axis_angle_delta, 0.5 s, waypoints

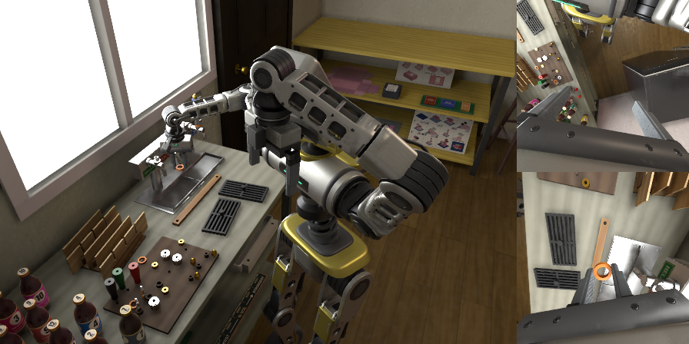R 198 -559 223, 0 0 -100, 83 -55 0, 29. L 280 136 643, 0 0 -100, 0 100 0, 110. Base. Camera 665 661 1124, -45 -67 -59, -82 57 -1

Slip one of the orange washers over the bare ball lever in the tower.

right position: -9.7 -16.3 6.9; rotation: -0.02 0.04 1.00 9.6; gripper: 0.0
left position: 0.0 0.0 0.0
base: 0.0 0.0 0.0
